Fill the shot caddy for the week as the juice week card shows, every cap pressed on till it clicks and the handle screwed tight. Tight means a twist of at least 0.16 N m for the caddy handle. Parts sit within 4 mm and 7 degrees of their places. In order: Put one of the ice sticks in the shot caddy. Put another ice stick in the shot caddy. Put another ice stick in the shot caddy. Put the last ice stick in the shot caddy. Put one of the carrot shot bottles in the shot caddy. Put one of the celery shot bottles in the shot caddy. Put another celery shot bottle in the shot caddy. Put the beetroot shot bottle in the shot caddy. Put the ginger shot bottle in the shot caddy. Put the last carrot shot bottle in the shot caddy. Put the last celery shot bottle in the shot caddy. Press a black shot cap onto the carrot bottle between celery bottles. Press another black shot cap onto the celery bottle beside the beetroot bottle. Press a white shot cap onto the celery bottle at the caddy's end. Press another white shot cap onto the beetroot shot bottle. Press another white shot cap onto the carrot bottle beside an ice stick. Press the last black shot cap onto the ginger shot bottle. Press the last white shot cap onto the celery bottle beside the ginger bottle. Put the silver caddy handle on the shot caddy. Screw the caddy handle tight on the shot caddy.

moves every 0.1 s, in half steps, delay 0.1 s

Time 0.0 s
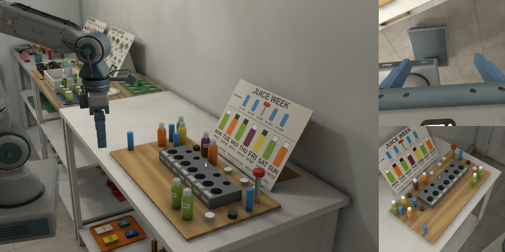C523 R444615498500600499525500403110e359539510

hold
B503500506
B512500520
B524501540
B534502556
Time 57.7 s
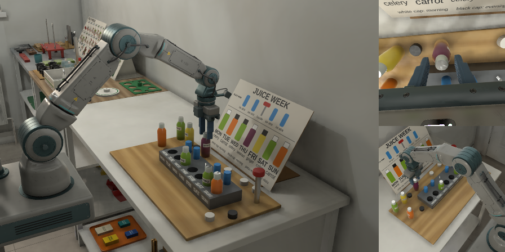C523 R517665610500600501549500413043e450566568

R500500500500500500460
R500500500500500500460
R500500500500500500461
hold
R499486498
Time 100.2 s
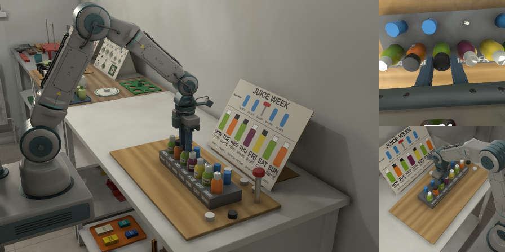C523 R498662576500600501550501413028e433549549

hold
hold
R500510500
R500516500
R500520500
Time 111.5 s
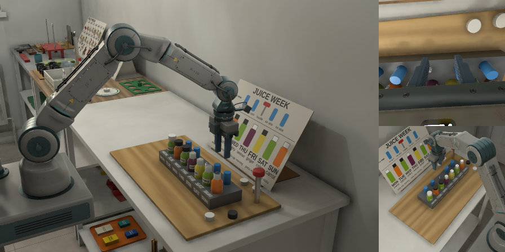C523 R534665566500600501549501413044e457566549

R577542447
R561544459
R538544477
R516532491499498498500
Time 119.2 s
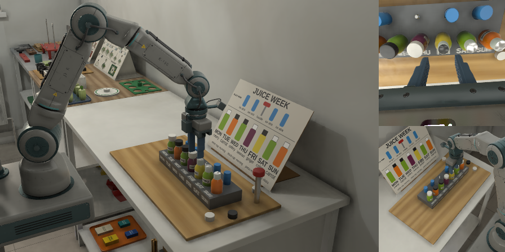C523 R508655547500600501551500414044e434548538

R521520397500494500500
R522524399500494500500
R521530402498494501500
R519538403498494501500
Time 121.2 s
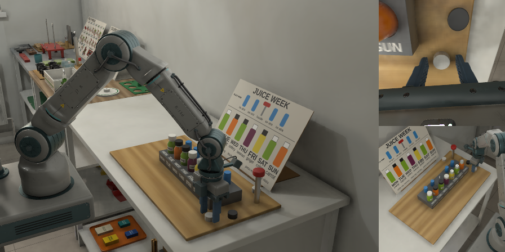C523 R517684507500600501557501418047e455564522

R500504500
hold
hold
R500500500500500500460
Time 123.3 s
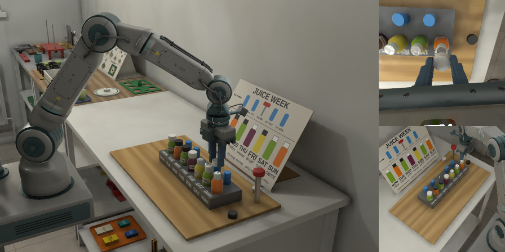C523 R522652530500600500557500418028e443553533

R501508502
hold
hold
R502510499
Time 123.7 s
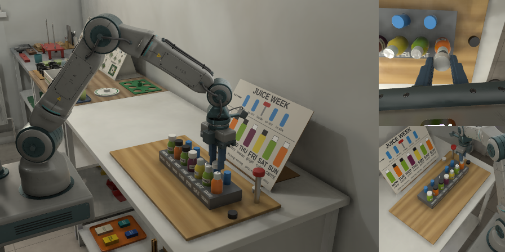C523 R522654530500600501557501418028e444554533

R504520498
R504522498
R502518499
R500512500
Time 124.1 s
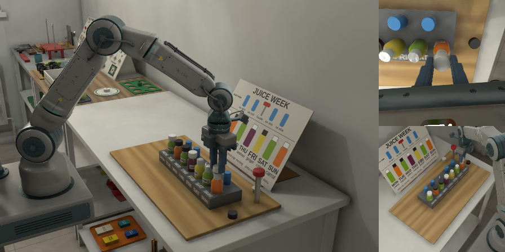C523 R523658530500600501557501418028e446555533

R500512500
R500512500
R500516500
R500514500
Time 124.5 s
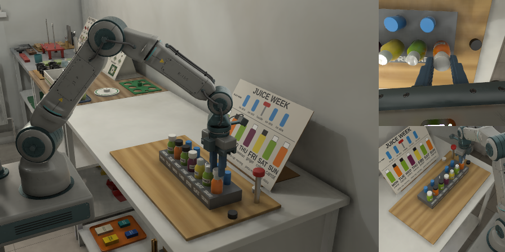C523 R523661530500600501557501418028e447556533

R500512500
R498508501
hold
R500504500
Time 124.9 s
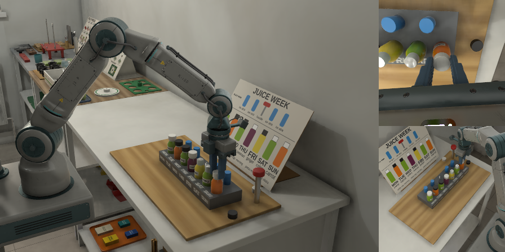C523 R523662530500600500557500418028e448556533

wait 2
R500510500
R500516500
R500520500
R500522500500500500500
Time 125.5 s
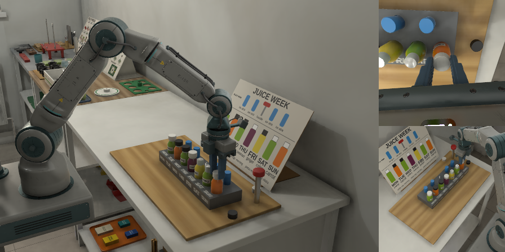C523 R523662530500600501557500418028e448557533

R500522500
R500520500
R500512500
R500504500
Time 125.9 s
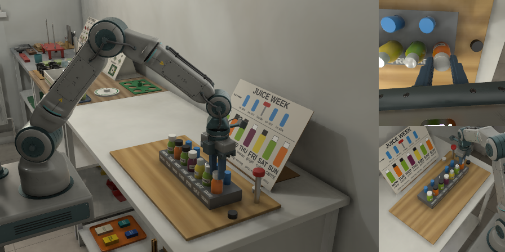C523 R523662530501600501557500418028e448556533

R500502500
hold
hold
R500502500500500500516
hold
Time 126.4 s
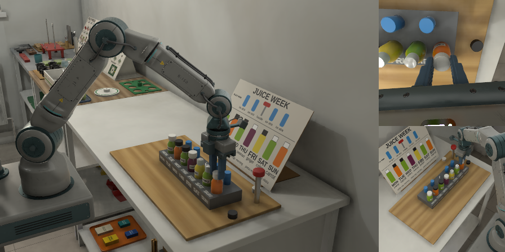C523 R523662530500600501557500418030e447556533

hold
hold
R502488499
R503468497
R507456486500502500500
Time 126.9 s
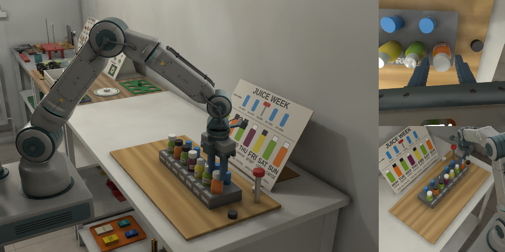C523 R523662530500600501557500418044e447556533

R515458470500504500500
R526476450500506500500
R537498434500510500500
R538526431500512500500
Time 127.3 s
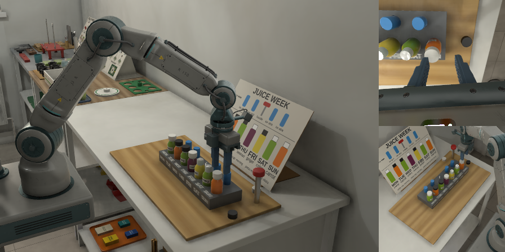C523 R527654522500600501555500416044e448557530

R533552440500510500500
R523572457500506500500
R515580474
R507574486
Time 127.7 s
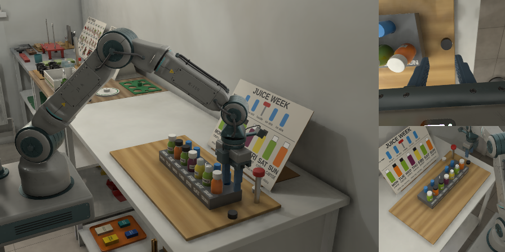C523 R533666511500600501549501413044e457565525

R502558495
R502536499
R501516502
R500504500
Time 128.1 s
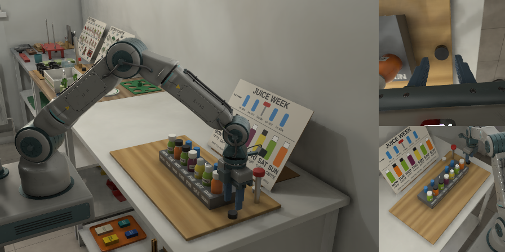C523 R534676510500600501549501413044e460569524

hold
hold
R500510500500500500503
R498522501
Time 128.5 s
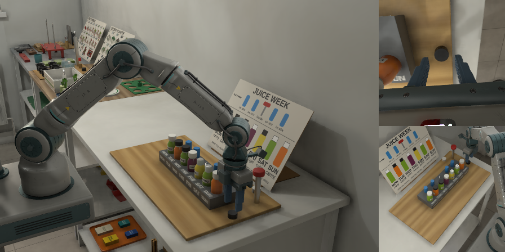C523 R534676510500600501549501413045e461569524

R498532501
R500532500
R500530500
R500524500
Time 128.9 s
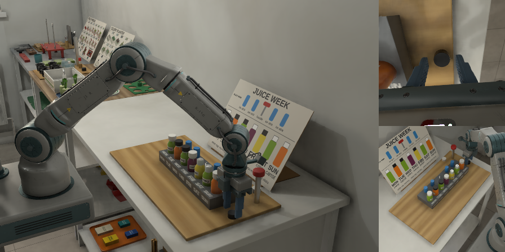C523 R534682510500600501549501413047e462571524

R500512500
R500504500
hold
hold
R500500500500500500460
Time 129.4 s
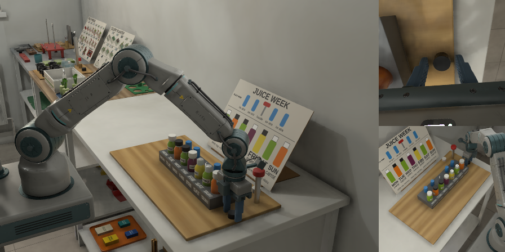C523 R534685510500600501549501413047e464573524

R500498500500500500460
R500500500500500500467
hold
R500496500
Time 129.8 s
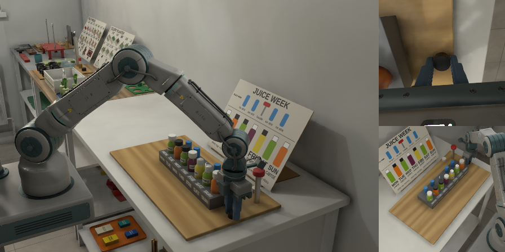C523 R534685510500600501549501413028e464573524

R498474501
R498450501
R496422506
R492408512
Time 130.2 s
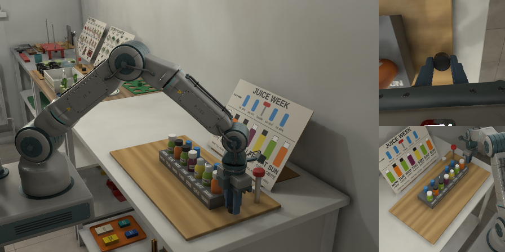C523 R533678510500600501549500413028e462570524

R486400523
R478404535
R471418554
R462432569
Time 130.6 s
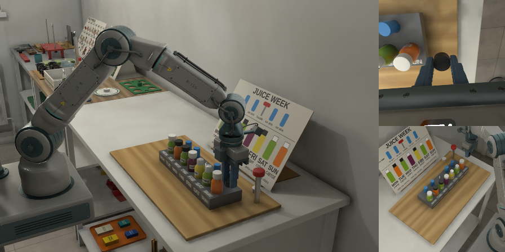C523 R529657518501600501549500413028e450559529

R456452580
R453468588
R451486593
R451496593
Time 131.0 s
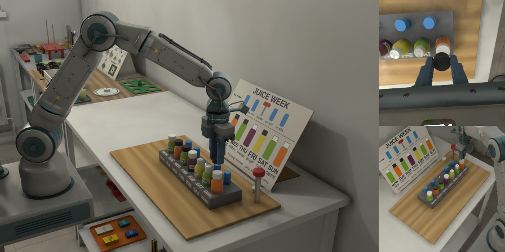C523 R521649533500600500549500413028e442553534

R454506590
R457514582
R468524557
R483528531
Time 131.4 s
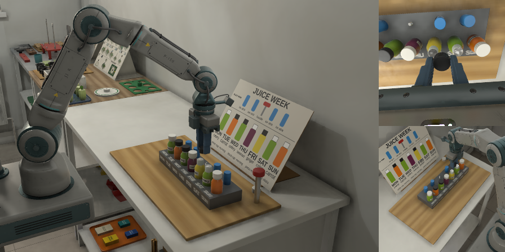C523 R511652552500600500550500413028e435549541

R494520511
hold
hold
hold
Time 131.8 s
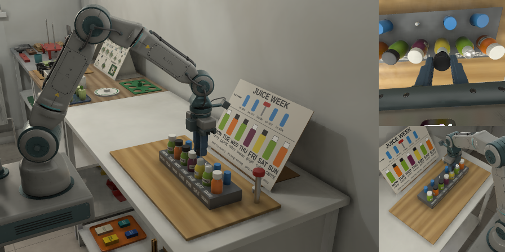C523 R510654553500600500550500413028e435549542

R502510499
R502520499
R500522500
R500516500
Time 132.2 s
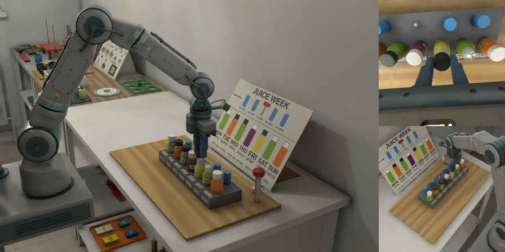C523 R511657553500600500549500413028e437550542

R500512500
R500512500
R499514498
R499518498
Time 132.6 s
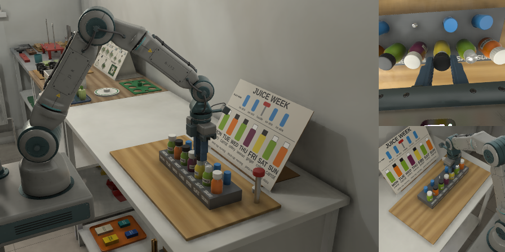C523 R511659553500600500549500413028e438550542

R500522500
R500524500
hold
hold
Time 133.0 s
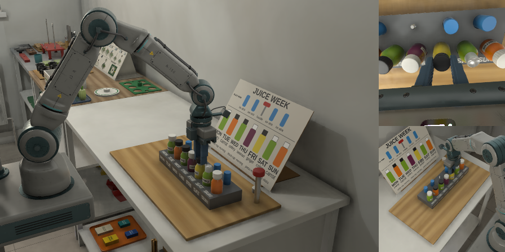C523 R511662553500600501549500413028e439551542

R500504500
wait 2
R500510500
R500514500
R500518500
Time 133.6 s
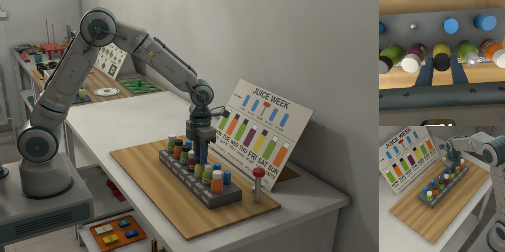C523 R511662553501600501549500413028e439551542

R500522500
hold
hold
R500512500
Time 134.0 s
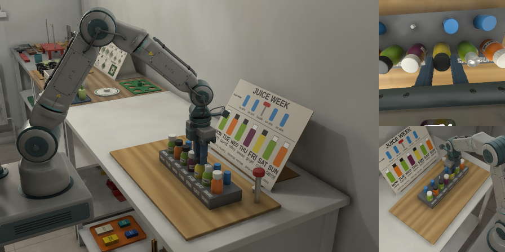C523 R511662553501600501549500413028e439551542

R500504500
R500500500
hold
hold
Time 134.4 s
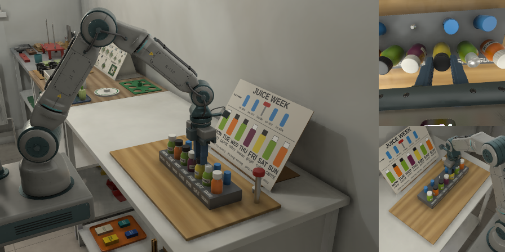C523 R511662553500600501549500413028e439551542

R497502499500500500516
hold
hold
hold
R504488500
